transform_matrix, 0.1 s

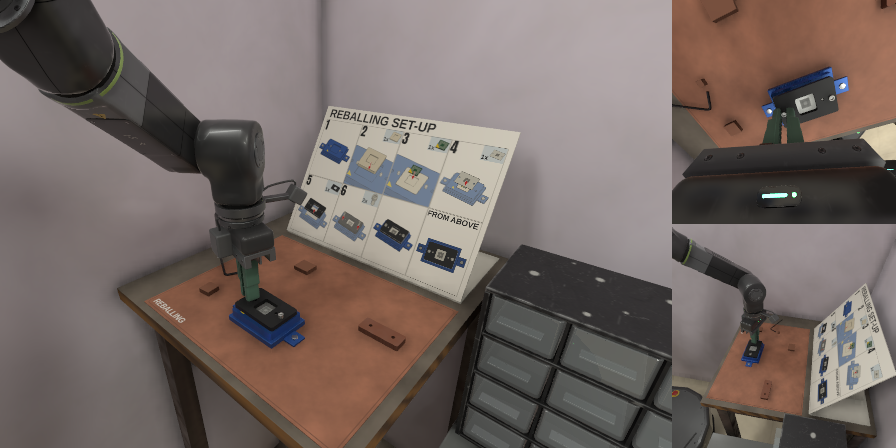R 439 372 46, 0 0 -100, 3 -100 0, 7. Base. Camera 276 -117 402, 50 75 -44, 83 -55 0
matrix: 1.000 0.027 -0.002 0.439 0.027 -1.000 -0.003 0.372 -0.002 0.003 -1.000 0.046; gripper: 0.007
base: 0.000 0.000 0.000

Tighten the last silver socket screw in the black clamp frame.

matrix: 0.899 -0.438 -0.004 0.438 -0.438 -0.899 -0.003 0.373 -0.002 0.004 -1.000 0.044; gripper: 0.000
